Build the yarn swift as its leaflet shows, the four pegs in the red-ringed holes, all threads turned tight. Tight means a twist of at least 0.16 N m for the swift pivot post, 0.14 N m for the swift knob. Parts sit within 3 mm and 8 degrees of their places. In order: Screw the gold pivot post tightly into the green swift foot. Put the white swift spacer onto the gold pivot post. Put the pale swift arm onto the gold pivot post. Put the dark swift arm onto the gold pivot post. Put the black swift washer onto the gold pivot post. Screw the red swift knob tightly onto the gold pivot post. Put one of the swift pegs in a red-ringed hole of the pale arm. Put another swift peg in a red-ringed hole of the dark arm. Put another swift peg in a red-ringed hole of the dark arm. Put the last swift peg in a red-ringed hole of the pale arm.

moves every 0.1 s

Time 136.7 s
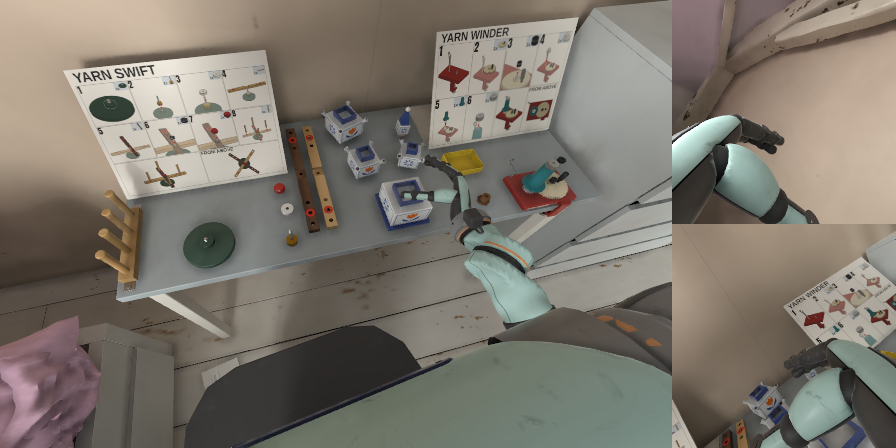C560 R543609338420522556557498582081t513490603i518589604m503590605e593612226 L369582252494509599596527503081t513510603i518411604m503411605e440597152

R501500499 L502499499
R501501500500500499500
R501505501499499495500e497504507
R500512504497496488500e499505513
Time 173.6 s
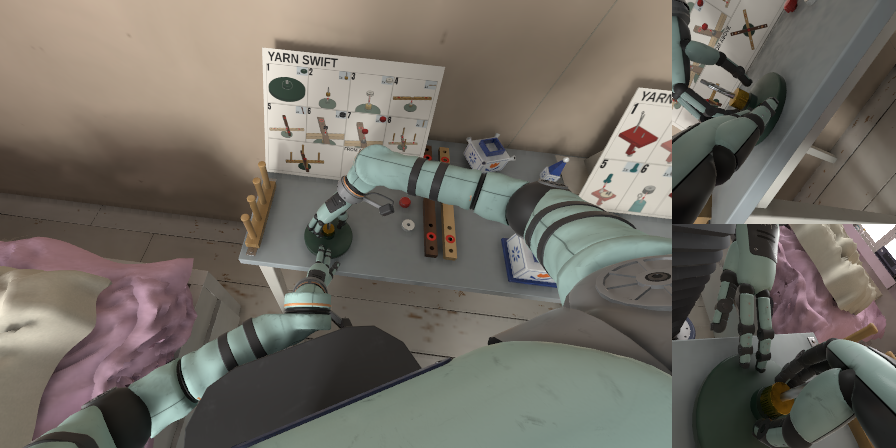C561 R503658336500600501413501452037t513515604i518564605m504564605e581594310 L495668305487599505481502402025t546413563i522379581m504371584e434619240

R500499500499446500500
R500499500499445500500 Lm502506508
R500499500499445499500
R501498500500446499500 Lm502507508
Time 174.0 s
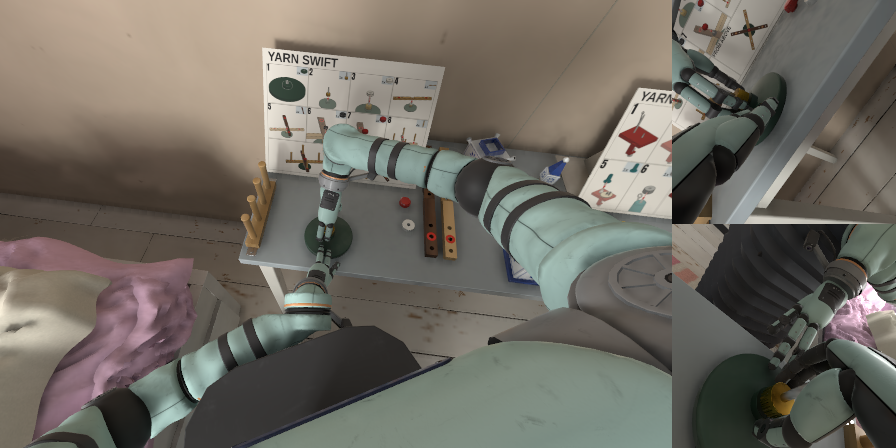C561 R502658336499600500477500403037t513515604i518564605m504564605e560590317 L495668305487599505481503402025t546413563i523379581m504371585e434619240

R501498499500446499500 Li500500499m502507508
R501499499500452499500t500501500 Li500501500
R500499499500463499500t500507500i500497500m500498500
R501499499500476499500t500502500i500499500
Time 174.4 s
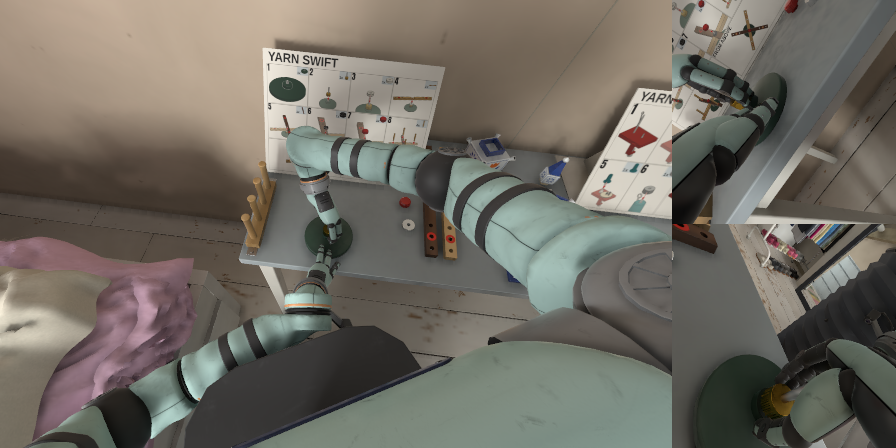C561 R502658337500600499545500411035t513516604i518563605m504564605e546588318 L496668305487599505481503402025t546413563i523380581m504371585e435619240

R502498499501489499500t500504500i500498500 Li500500501
Rt500499500m500499500
R502499499500500500500
Rt500503500i500497500m500495500
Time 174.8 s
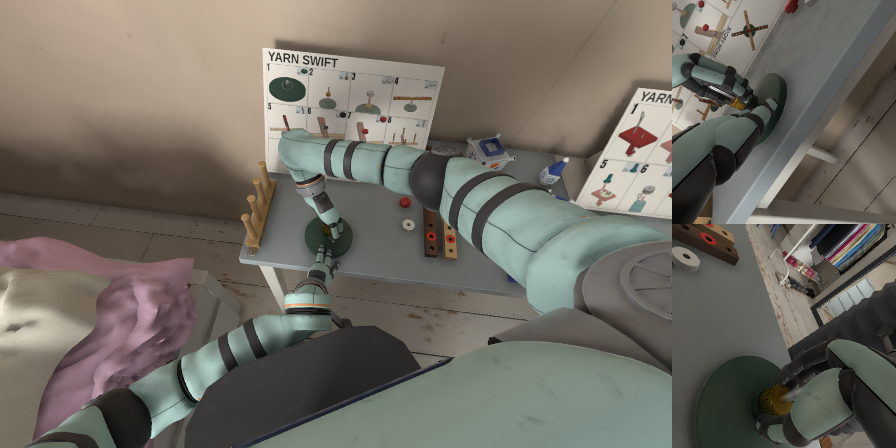C561 R502658337500600500554500416031t513518604i518561605m504562605e545588318 L496668305487599505481503402025t546413563i523380582m504371585e434619240

hold
Ri500497500m500495500
Rt500504500i500501500m500501500 Li500500499
Rm500501500
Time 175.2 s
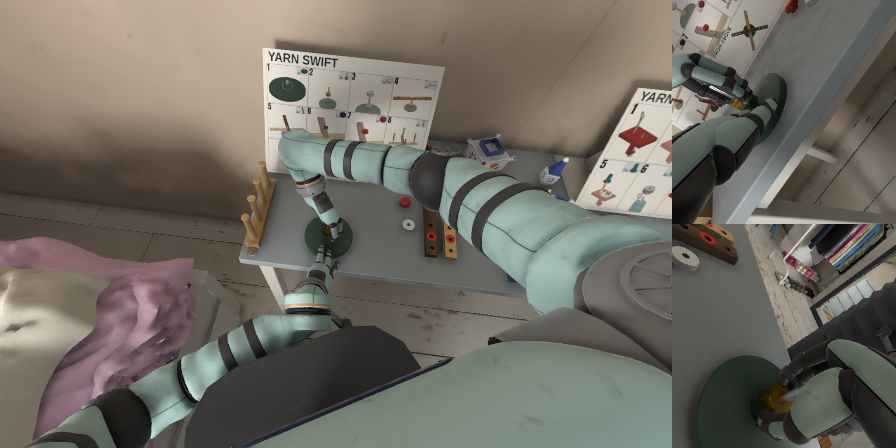C561 R502658337500600500554500416025t513521604i518559605m504559606e545588318 L496668305487599505481503402025t546413563i523380582m504371585e434619240

Rt499504500 Lm502506507
Rt500505499i500496500m500496499
Rt501512496i500491498m500494498 Li500500501m502506506
Rt501512496m500494498 Lm503507507
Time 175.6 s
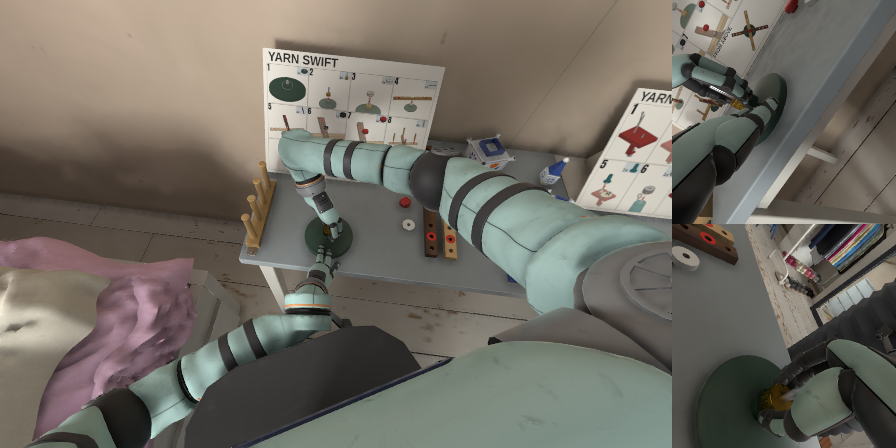C561 R502658337501600500554500416023t513524604i518559605m504559605e545588318 L496668305487599506481503402025t546413563i523380581m504371586e434619240

Rt501513496i499492498m500493498 Lm503507507
R501499499500506500500 Lm503506505
R501499499500517500500t501513496i499492498
R502499499500531501500t500514496 Lm503505504
